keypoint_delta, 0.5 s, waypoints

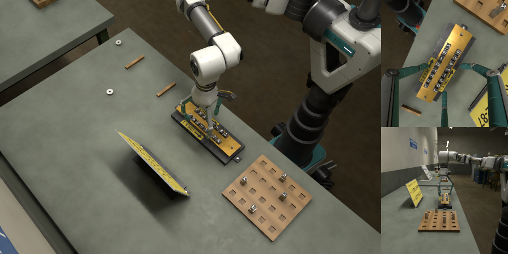R 49 1012 633, 2 100 -1, -73 0 -68, 96, tips 0 -55 199, 47 27 200, -47 27 200. Base. Camera 1090, 0 85 52, 100 0 0

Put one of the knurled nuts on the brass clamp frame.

R485495517487500488515501512t500511500i491494500m510494500 B500500500
